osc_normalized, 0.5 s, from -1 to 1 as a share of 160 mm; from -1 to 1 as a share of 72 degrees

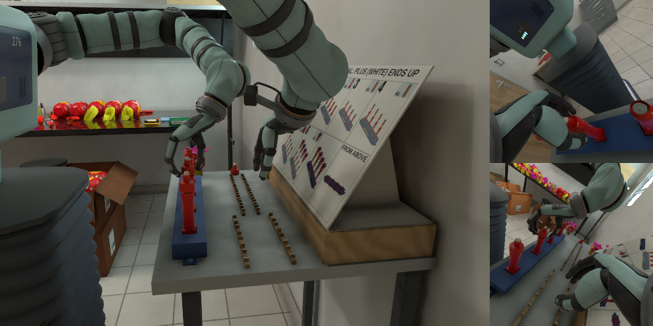R 520 -71 932, -24 1 -97, 4 100 0, 30, tips 13 18 105, 18 60 105, 4 61 105. L 390 55 902, 0 1 -100, 88 47 1, 36, tips 13 -15 104, 18 -64 105, 3 -64 106. Base. Camera 405 -629 1107, 14 95 -28, 99 -15 0

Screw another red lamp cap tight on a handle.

[-0.001, 0.003, 0.001, 0.000, 0.000, 0.000, 0.25, 0.000, 0.000, 0.000, 0.000, 0.000, 0.000, 0.000, 0.000, 0.000, 0.000, -0.001, 0.005, 0.001, 0.003, 0.463, 0.49, -0.002, -0.070, -0.008, 0.000, 0.047, 0.000, 0.000, 0.054, -0.006, 0.000, 0.000, 0.000]
